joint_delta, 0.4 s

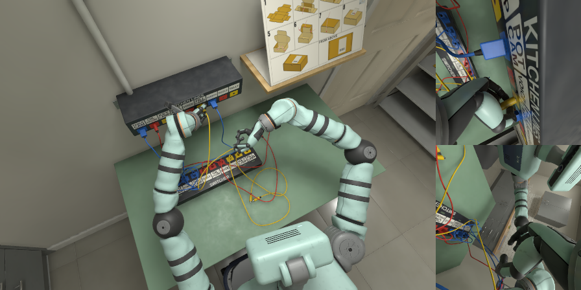R joints 126 71 -80 85 -36 70 35, 581 -65 1119, 55 67 -50, -77 64 0, 13, tips 14 21 90, 15 57 92, 5 37 62. L joints 127 35 -61 43 -101 82 -40, 742 -30 1148, 57 -82 -8, 1 -9 100, 0, tips 12 -31 91, 16 -45 92, 5 -39 51. Torso joints 104. Base. Camera 255 128 1806, 43 -17 -88, -43 -90 -3

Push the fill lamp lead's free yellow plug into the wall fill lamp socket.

R500502500503500499501500t500500500i500501500m500500500 L496514500528496498517503t501505500i500494499m500501501 B500500500
